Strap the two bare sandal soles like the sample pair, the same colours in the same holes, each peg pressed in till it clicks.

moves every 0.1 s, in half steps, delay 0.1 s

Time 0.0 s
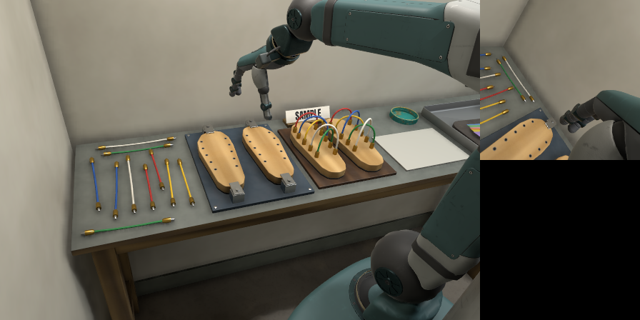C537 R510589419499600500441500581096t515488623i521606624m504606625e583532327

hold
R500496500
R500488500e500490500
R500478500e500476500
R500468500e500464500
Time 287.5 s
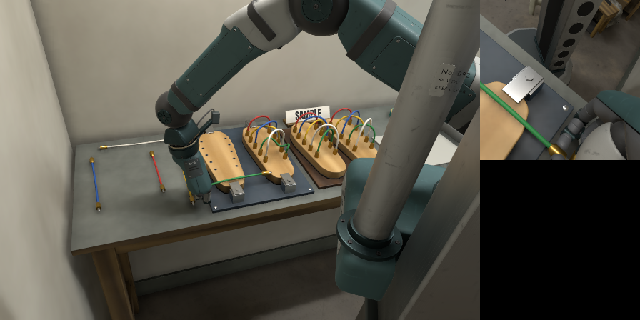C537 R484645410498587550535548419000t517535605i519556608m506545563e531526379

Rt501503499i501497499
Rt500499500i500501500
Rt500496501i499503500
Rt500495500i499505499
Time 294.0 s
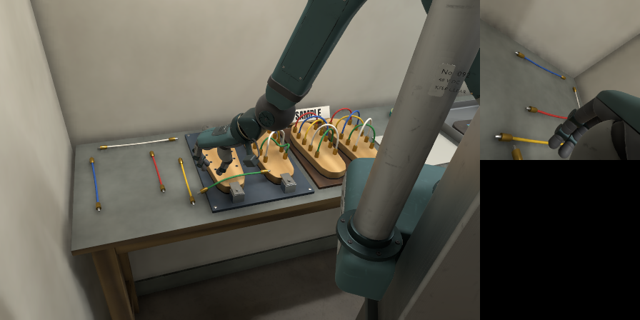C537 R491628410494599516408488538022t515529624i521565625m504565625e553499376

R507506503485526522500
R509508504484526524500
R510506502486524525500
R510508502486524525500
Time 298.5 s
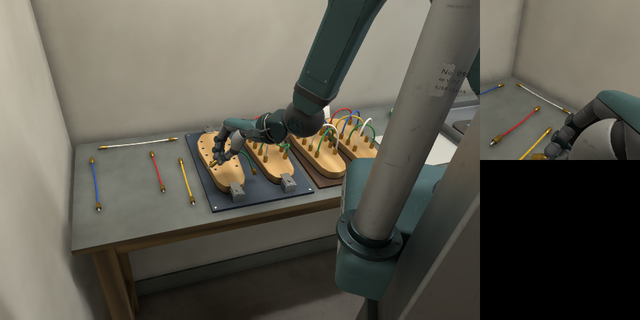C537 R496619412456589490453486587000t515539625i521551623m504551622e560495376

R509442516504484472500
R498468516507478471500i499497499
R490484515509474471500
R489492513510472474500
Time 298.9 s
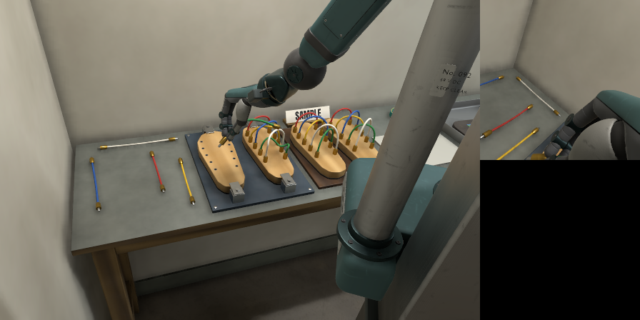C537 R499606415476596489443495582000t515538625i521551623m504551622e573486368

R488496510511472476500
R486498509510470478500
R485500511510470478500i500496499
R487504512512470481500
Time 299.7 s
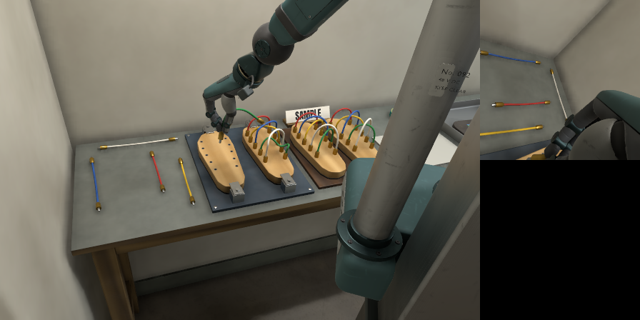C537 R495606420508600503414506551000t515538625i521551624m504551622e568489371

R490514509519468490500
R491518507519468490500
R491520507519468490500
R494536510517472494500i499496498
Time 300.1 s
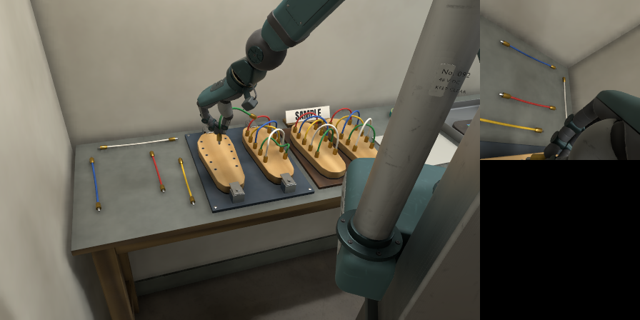C537 R494610423513597518405507530000t515538625i521550623m504551622e565491373

R497558514516480498500
R499572513512488502500
R501570509507496503500i499495498
R502558505503500503500
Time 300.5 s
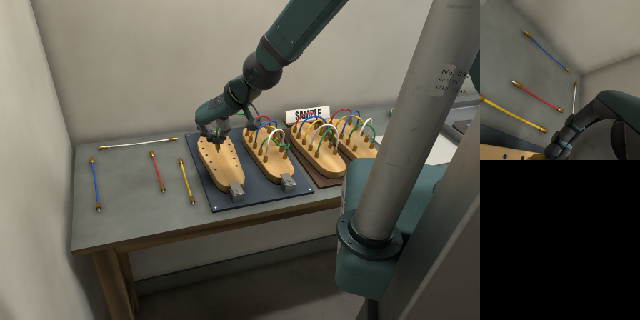C537 R492620426512594531402508516000t515538625i521551623m504551622e558497378

R502546501
R500528500i500495498
R500512500
hold
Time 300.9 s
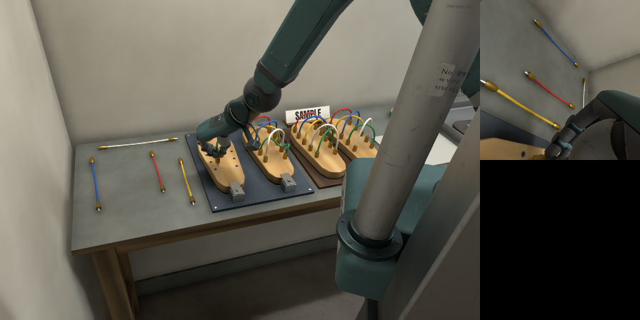C537 R493630426511594532402506516000t515538625i520551623m504551622e553502382

Ri500495498
hold
hold
hold
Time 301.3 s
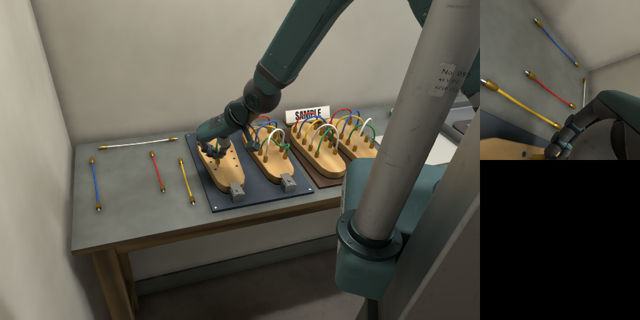C537 R493630426511594532402506517000t515537625i521550623m504551622e553502382

hold
Ri500496498
hold
hold
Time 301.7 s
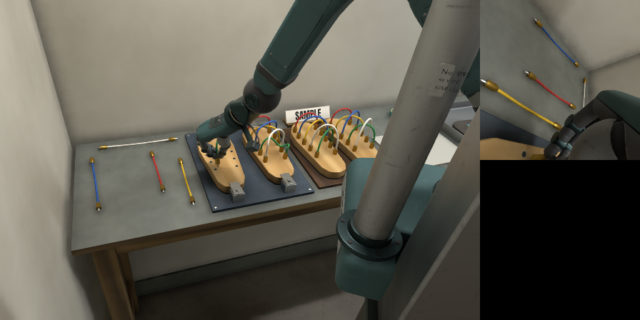C537 R493630426511594532402506517000t515537625i521550623m504551622e553502382

Ri499496498
hold
hold
Ri499495498
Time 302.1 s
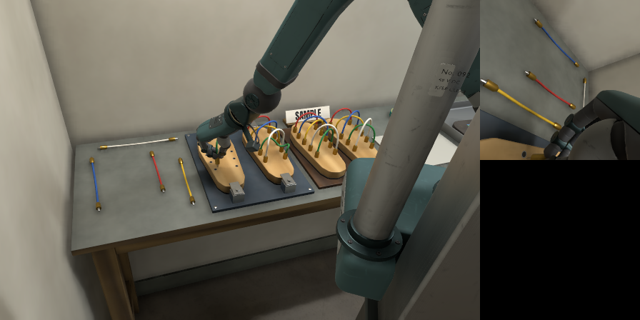C537 R493630426511594532402506517000t515538625i521550623m504551622e553502382

hold
hold
hold
hold
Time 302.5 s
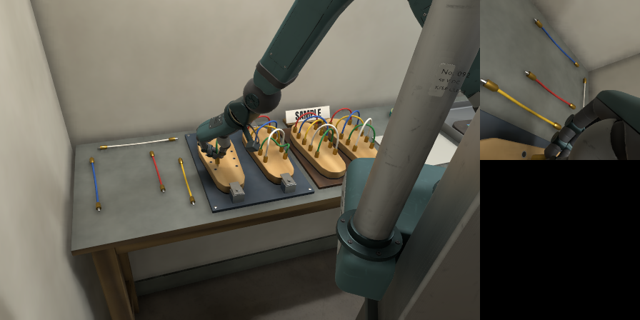C537 R493630426511594532402506517000t515538625i521550623m504551622e553502382

hold
hold
hold
Ri500495498
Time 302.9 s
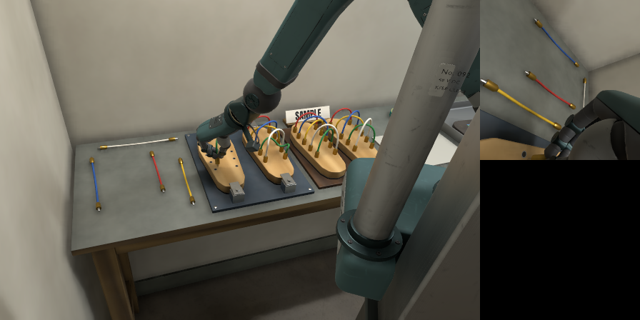C537 R493630426511594532402506517000t515538625i521550623m504551622e553502382

hold
hold
Ri500496498
hold
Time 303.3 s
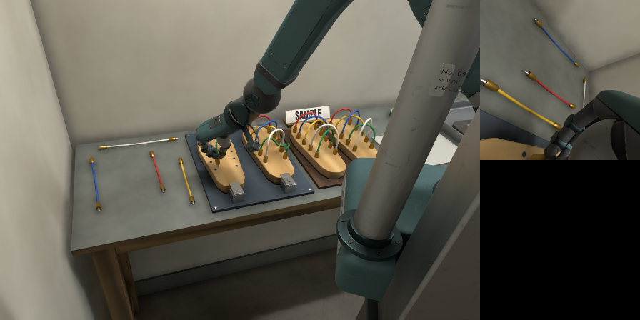C537 R493630426511594532402506517000t515537625i521550623m504551622e553502382

Ri499497498
hold
hold
Ri499496498
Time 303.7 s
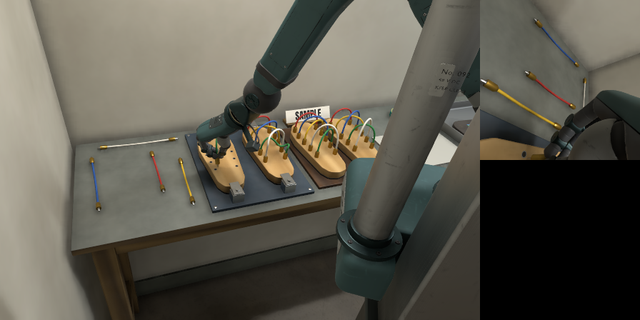C537 R493630426511594532402506517000t515538625i521550623m504551622e553502382

hold
Ri500496499
Ri500497499
hold
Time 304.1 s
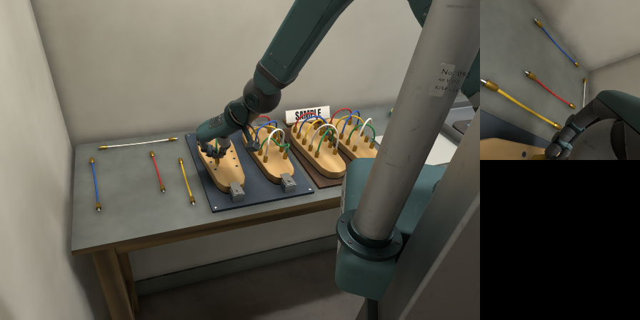C537 R493630426511594532402506517000t515538625i520550623m504551622e553502382

Ri500496499
hold
Ri500496498
Ri500498499
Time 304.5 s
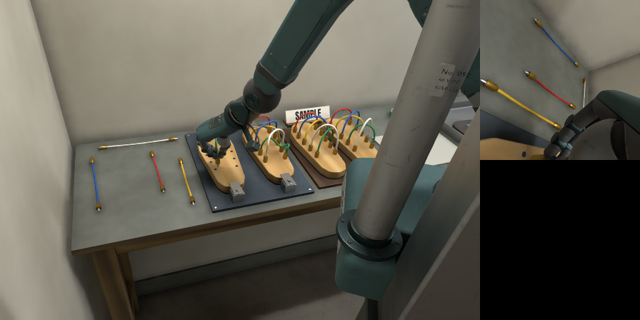C537 R493630426511594532402506517000t515537625i521549623m504551622e553502382

Ri500499499
Ri499499499
Ri499500499
Ri499499499
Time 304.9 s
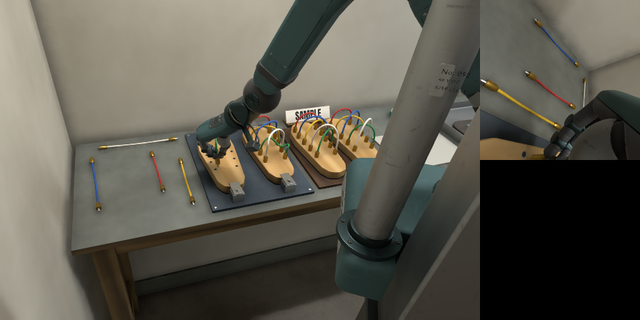C537 R493630426511594532402506517000t515538625i521550623m504551622e553502382

hold
Ri500497499
R496502499i500497500
R491506496500498500500
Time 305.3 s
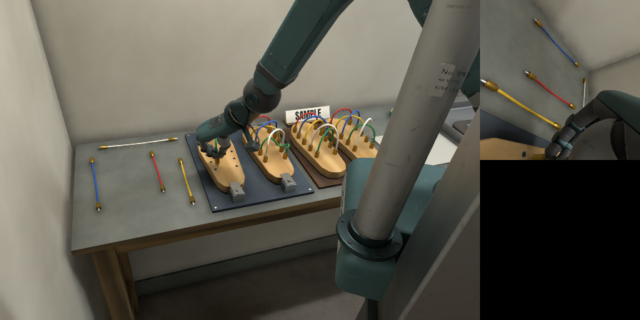C537 R493630426511594532402506517000t515538625i520551623m504551622e553502382

R491510496i500497499
R496510499
R500510500
R500510500i500498499
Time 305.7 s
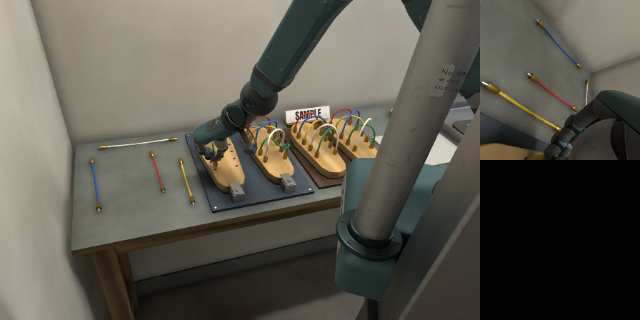C537 R491632426511594532401506516000t515537625i521550623m504551622e551504382

R501508498497504501500
R504508495493510502500t502505499i500499499
R508508495488518504500t502508498
R508506495483524506500t503510497i499498499
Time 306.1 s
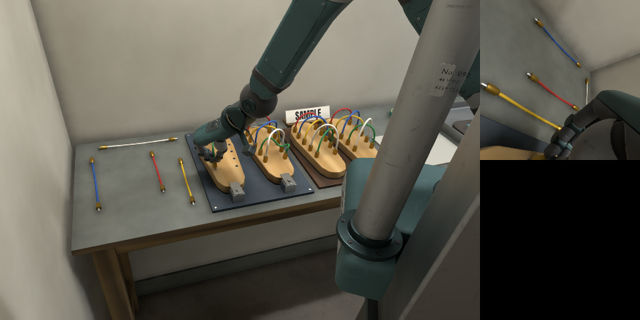C537 R491633426511595530402505518000t515538625i521550623m504551622e551504383

R508506497482526508500t503511497i499496499
R505506498484524507500t504511496i499496499
R504506500486522508500
R504506500486522508500
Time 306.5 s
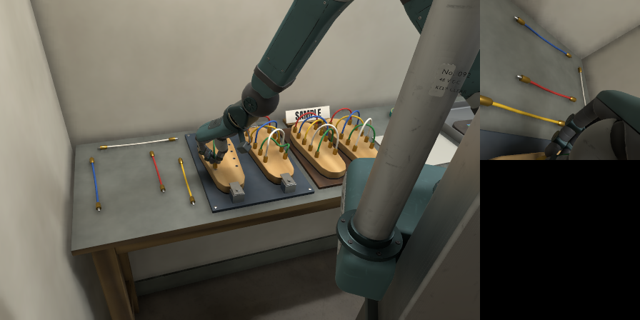C537 R492633425509598518406503534000t514540624i521552624m504552622e551504383

R506506502486522508500
R506506502488520508500
R506506502488520508500
R506504502488520508500
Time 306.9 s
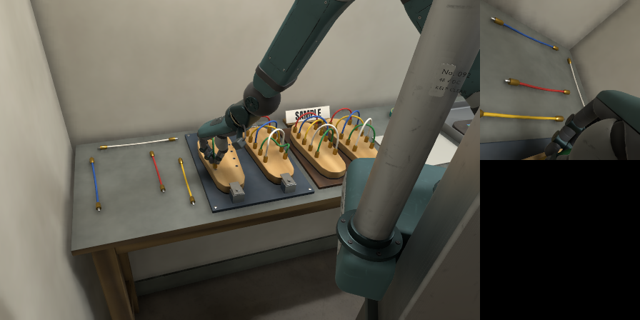C537 R492633425505599509412500548000t515541624i521553624m504552622e552504384

R504504501492514505500
hold
R503504499498502499500
hold
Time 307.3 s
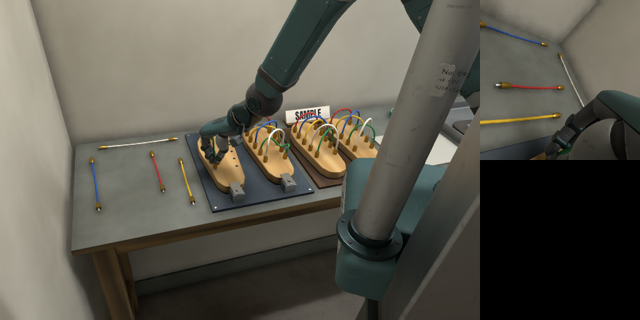C537 R492633425501600503417500556000t514542623i521553624m504552622e552504384

hold
hold
R504506500
R504510500
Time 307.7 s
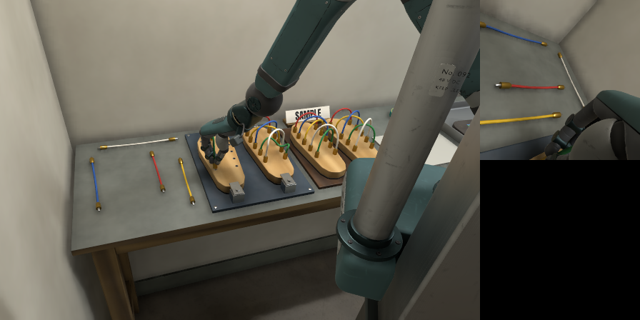C537 R492633425502600503418500557000t514542623i521553624m504552622e552504384

R507512498
R505514498
R505514498
Rt502498501i499494498
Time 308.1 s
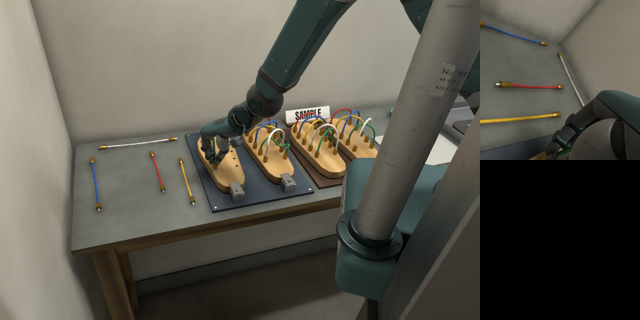C537 R492634425501600503418499557000t514542623i521554625m504552622e552504384

Rt503497502m500498500
Rm500497500
Ri500495498m500498500
Rt501502499m500500501
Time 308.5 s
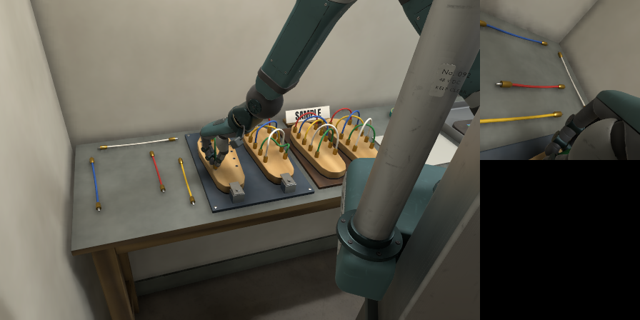C537 R492634424501600503418499557000t517539625i520553624m504548621e551505384

Rt501504498i500498499m500504502
R505506498
R505508498
R505514498t499503499m500505502
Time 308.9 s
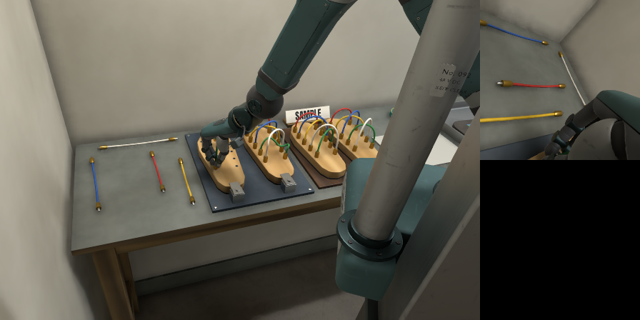C537 R492634424501600503418500557000t518540624i521553624m505548621e551505384

R505520498m500505503
R505524498t498504499i500498499
R505524498t497504499
Rm500505503
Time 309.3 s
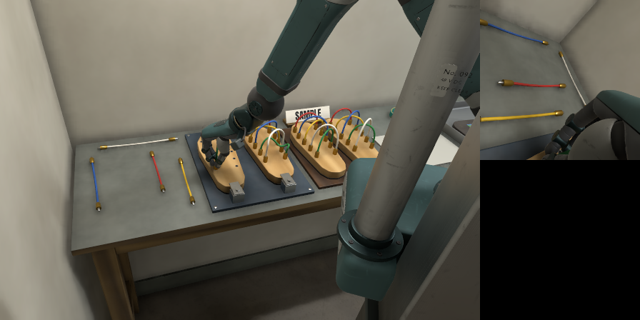C537 R493635424501600503418499557000t518541624i521554624m505548620e551505385

R506516496t497503500m500505503
hold
hold
hold
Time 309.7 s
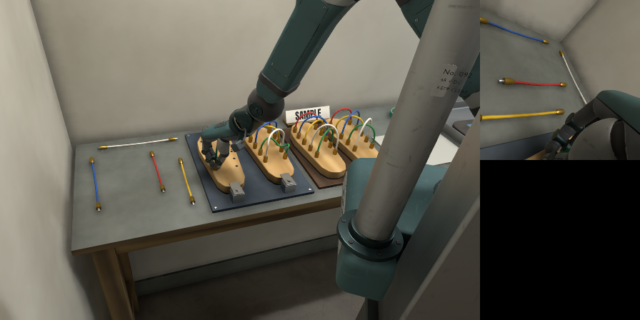C537 R493636424501600503418499557000t517542624i521555625m505549621e551505385

R503510499t498499500i500503501m500505505
R500502500m500503505
R499498502m500502504
R499496502m500500503
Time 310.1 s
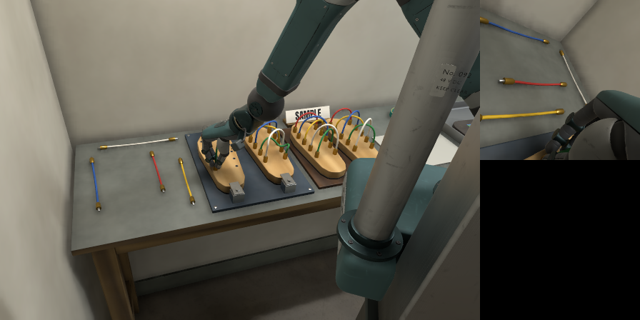C537 R493635424502600503418500557000t516541624i521557625m505550623e551505385

R498494499m500498502
R499492497m500496501
Rt500504499i500497499m500500499
Rt500506499i500496499m500500499
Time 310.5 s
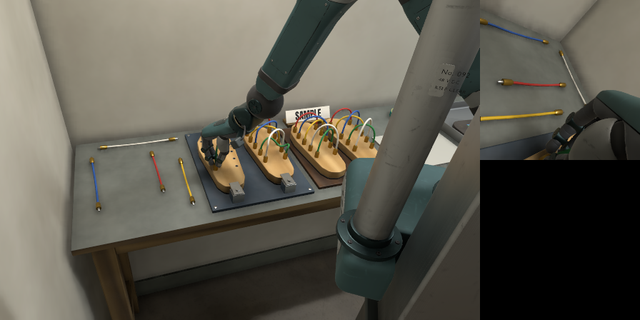C537 R493634424502600502418500557000t516541625i521558626m504549626e552504384

hold
Rt500504499
Rm500499499
R499500502
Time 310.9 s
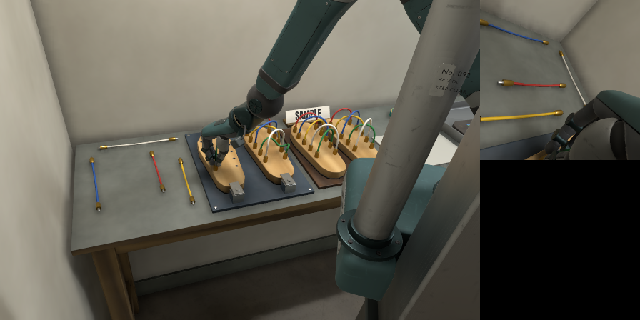C537 R493634424502600502418500557000t515543625i521556625m504550626e552504384

Rt500502499i499500500m500501499
R497498503t500495500i500504500m500508500
R491492496500498500500t500488500i500509500m500514500
R484480485500496500500t500486500i500509501m500515501
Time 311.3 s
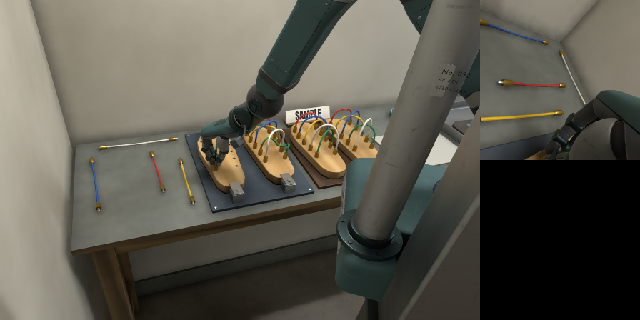C537 R493634424502600502418500557000t515542624i521556625m504551624e552504384

R483460476500494500500i500507501m500513501
R483440476500494500500m500505500
R491434490507492505500i500501500m500501500
R505446510517492511500
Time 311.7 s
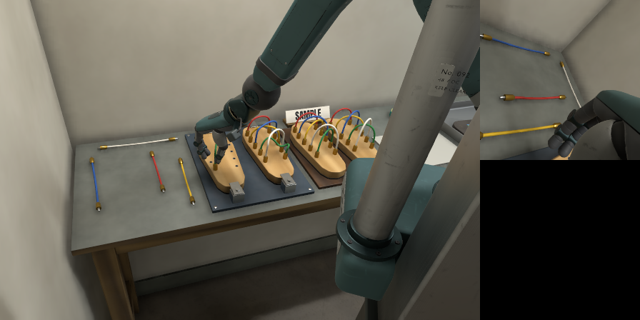C537 R489626421502600503416500554022t515529624i521565626m504567625e554500380

R517470528527492514500
R522492538530492516500
R522506543535492515500
R524512543535494514500
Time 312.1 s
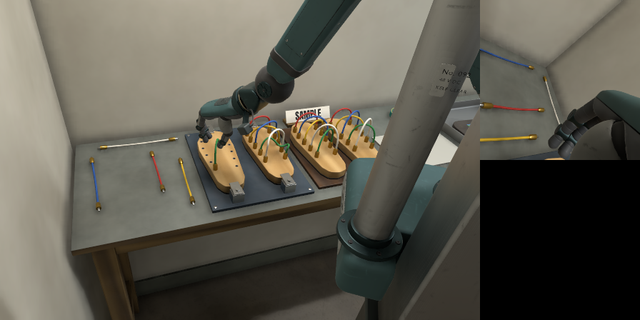C537 R491619426492598519413484547023t515528624i521565626m504566625e559496379

R524512543535494514500
R524512543536496512500
R524512543538496512500
R524512543539498511500
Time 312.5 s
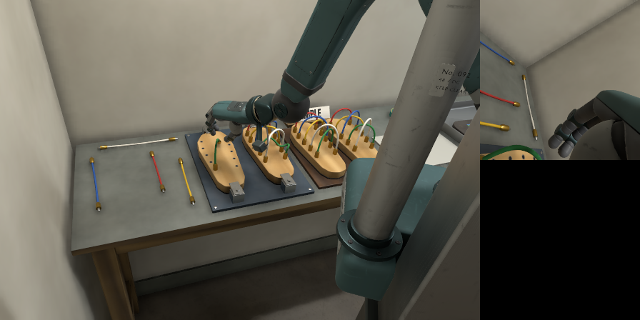C537 R495621435482589542414465537023t515528624i521565626m504566625e557501385

R523512541537500510500
R523512541538500508500
R516510532528500504500
R509504516514500503500
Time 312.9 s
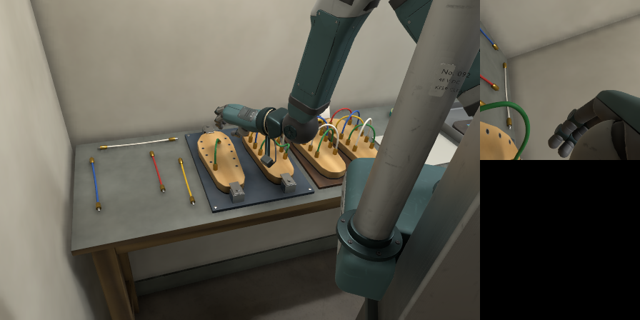C537 R500623445476573564416451525023t515528624i521565626m504566625e552510393

hold
R503500499500500500500
hold
R493514502497502507500
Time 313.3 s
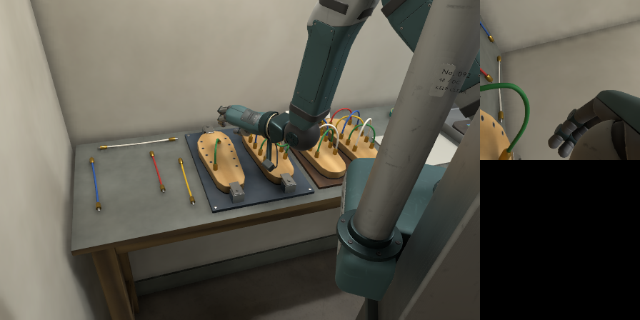C537 R501623447476569568417449522023t515528624i521565626m504566625e552513396

R480534501493502519500
R474546501491502522500
R475544499494500517500
R479536498498498510500
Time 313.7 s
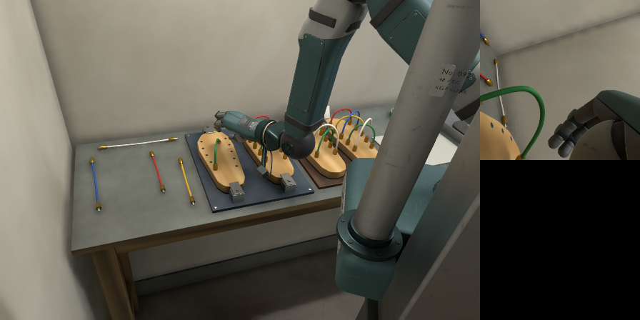C537 R497629447470569566423442525023t515528624i521565626m504566625e547520399

R482528497
R488518498499498502500
R494508498
hold
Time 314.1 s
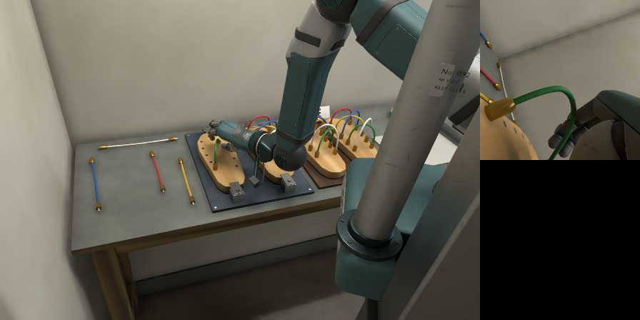C537 R494635447466568565425439525023t515528624i521565626m504566625e544527400

hold
Rt500503500i501497500m500497500
Rt499503501
Rm499497500
Rt500504500i500497500m500496499
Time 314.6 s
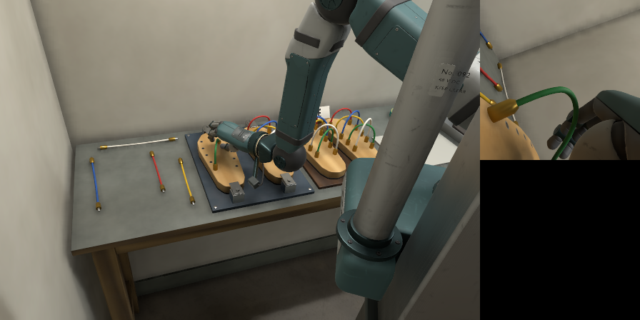C537 R493635447466568565425439525018t515530625i522563626m504563625e543528400

Rt501506500i500497500m500496500
Rt501506499i500497499m500496499
Rt501506499i500496499m500496499
Rt501506499i499496499m500495498
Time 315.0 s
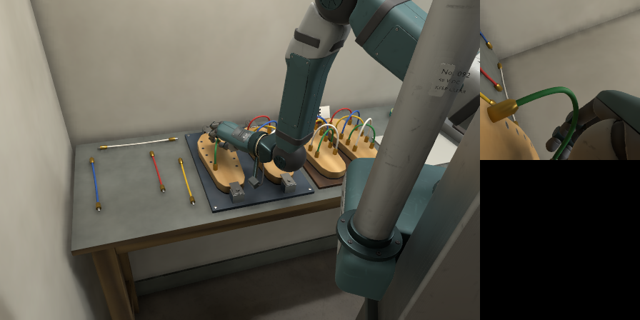C537 R493635447466568565425439525008t516536625i522559625m504559625e543528400

hold
Ri499497500m500496499
Ri500496499m500496499
Ri500496499m500496499
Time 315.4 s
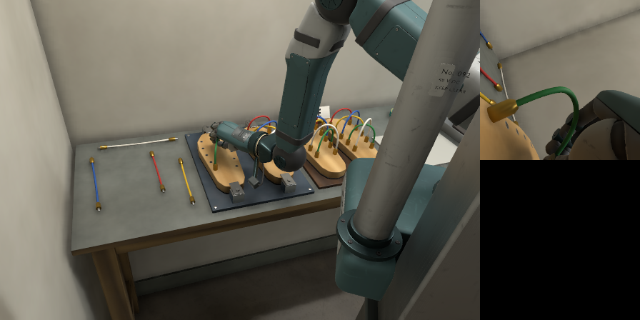C537 R493635447466568565425439525000t516540624i521556625m504554623e543528400

Ri500495498
hold
hold
Ri499496499
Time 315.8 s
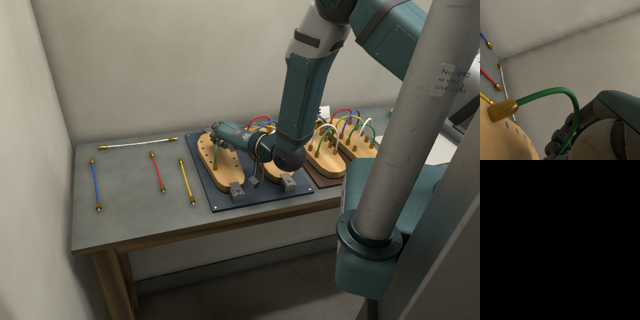C537 R493635447466568565425439525000t516540624i521554624m504551622e543528400

hold
hold
hold
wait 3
R503482499
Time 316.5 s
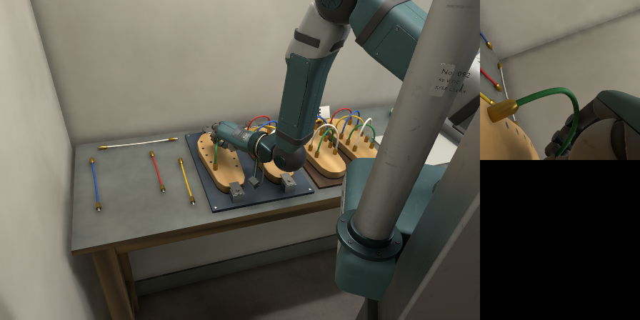C537 R493635447466568565425439525000t516539624i521553624m504550622e543528400

R503464497498500499500
R509450488490500492500
R516446476480500484500
R522454466474500479500
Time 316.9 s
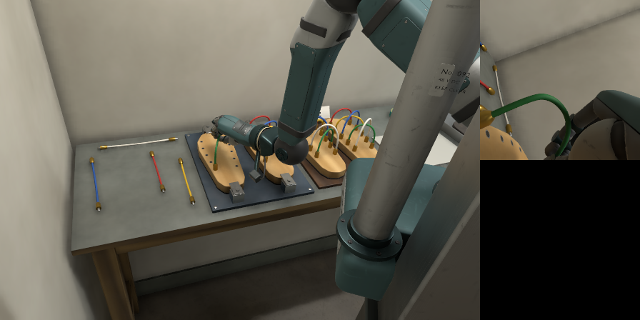C537 R494629446467570563424441527000t516539624i521553624m504550622e546520398

R524472460470500478500
R524492460467502479500m501499500
R521504463465506485500
R518510477467512496500
